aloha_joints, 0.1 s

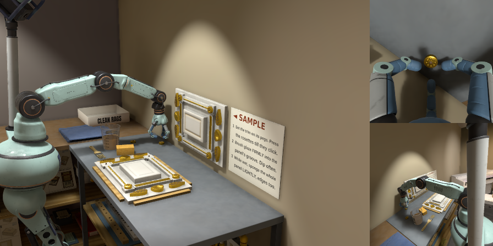R joints -4 67 44 -1 60 -101, 702 48 40, 7 0 -100, -27 96 -2, 43, tips 0 -29 132, 26 15 133, -26 15 133. Torso joints 316. Base. Camera -225 -1932 755, 46 84 -27, 88 -48 1
[-0.069, 1.174, 0.768, -0.010, 1.053, -1.769, 0.30, 0.000, -0.029, 0.132, 0.026, 0.015, 0.133, -0.026, 0.015, 0.133, 0.316, 0.000, 0.000, 0.000]

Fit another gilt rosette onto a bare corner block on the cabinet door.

[-0.066, 1.209, 0.748, -0.009, 1.036, -1.772, 0.31, 0.000, -0.029, 0.132, 0.026, 0.015, 0.133, -0.026, 0.015, 0.133, 0.316, 0.000, 0.000, 0.000]
